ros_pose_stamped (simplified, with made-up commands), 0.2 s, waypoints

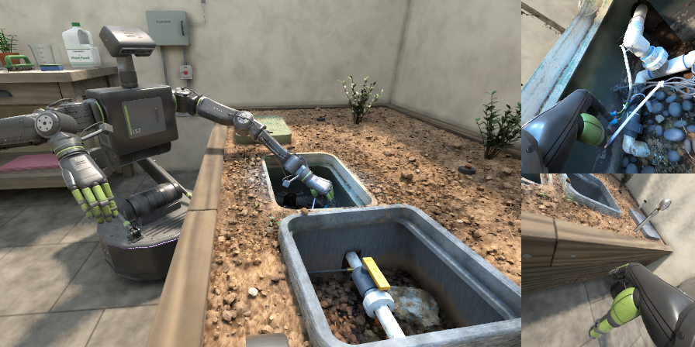R 456 -331 621, 0 0 -100, 100 0 0, 96, tips 15 -12 123, 21 106 124, 4 106 125, -13 107 122, -28 104 102. L 727 405 379, 26 28 -92, -96 6 -26, 4, tips 15 -32 125, 16 -59 124, 6 -44 71, -10 -42 62, -22 -40 56. Camera 1135 -505 979, -59 69 -43, 76 65 -1
right_pose: {position: {x: 0.4563, y: -0.3314, z: 0.6208}, orientation: {x: -0.707, y: -0.707, z: 0.000, w: 0.002}}
right_gripper: {position: 0.0960}
right_thumb: {thumb_x: 0.0150, thumb_y: -0.0120, thumb_z: 0.1231}
right_index: {index_x: 0.0211, index_y: 0.1056, index_z: 0.1242}
right_middle: {middle_x: 0.0039, middle_y: 0.1063, middle_z: 0.1253}
right_ring: {ring_x: -0.0125, ring_y: 0.1067, ring_z: 0.1216}
right_little: {little_x: -0.0282, little_y: 0.1044, little_z: 0.1022}
left_pose: {position: {x: 0.7274, y: 0.4045, z: 0.3792}, orientation: {x: -0.687, y: 0.700, z: 0.008, w: 0.197}}
left_gripper: {position: 0.0043}
left_thumb: {thumb_x: 0.0149, thumb_y: -0.0318, thumb_z: 0.1245}
left_index: {index_x: 0.0159, index_y: -0.0587, index_z: 0.1243}
left_middle: {middle_x: 0.0064, middle_y: -0.0436, middle_z: 0.0713}
left_ring: {ring_x: -0.0097, ring_y: -0.0419, ring_z: 0.0620}
left_little: {little_x: -0.0218, little_y: -0.0402, little_z: 0.0562}

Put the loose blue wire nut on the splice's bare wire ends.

right_pose: {position: {x: 0.4563, y: -0.3312, z: 0.6209}, orientation: {x: -0.707, y: -0.707, z: 0.000, w: 0.002}}
left_pose: {position: {x: 0.7273, y: 0.4028, z: 0.3836}, orientation: {x: -0.687, y: 0.700, z: 0.008, w: 0.196}}
left_gripper: {position: 0.0067}
left_thumb: {thumb_x: 0.0149, thumb_y: -0.0323, thumb_z: 0.1246}
left_index: {index_x: 0.0149, index_y: -0.0649, index_z: 0.1253}
left_middle: {middle_x: 0.0063, middle_y: -0.0431, middle_z: 0.0726}
left_ring: {ring_x: -0.0098, ring_y: -0.0419, ring_z: 0.0637}
left_little: {little_x: -0.0218, little_y: -0.0402, little_z: 0.0582}
